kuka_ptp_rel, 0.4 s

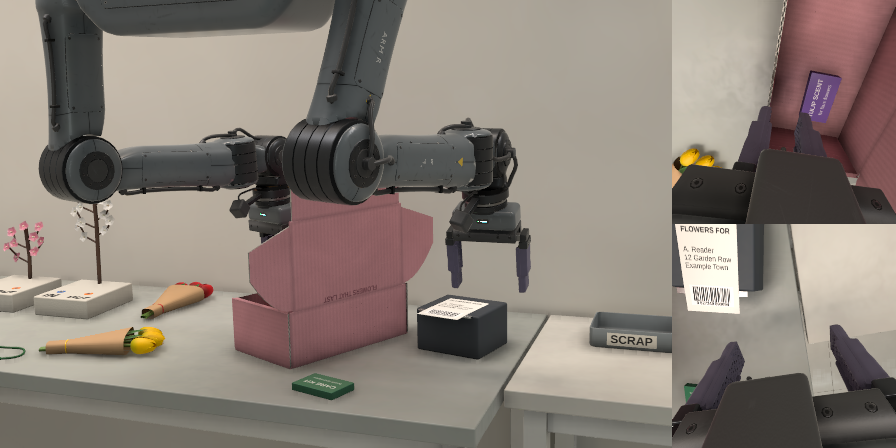R joints -27 -10 15 120 -14 -80 -4, 304 -287 154, 20 1 -98, 1 -100 0, 94. L joints -8 3 -23 102 3 -89 -5, 368 110 132, 6 -3 -100, -42 -91 0, 28. Torso joints 700. Base. Camera -1055 -613 486, 91 39 -17, 39 -92 -3

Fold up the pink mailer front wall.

R: PTP_REL {A1 0.26, A2 -0.26, A3 0.44, A4 -0.12, A5 -0.23, A6 -0.07, A7 -0.29}
L: PTP_REL {A1 2.03, A2 -0.89, A3 2.48, A4 -1.82, A5 -0.79, A6 -3.02, A7 -1.80}
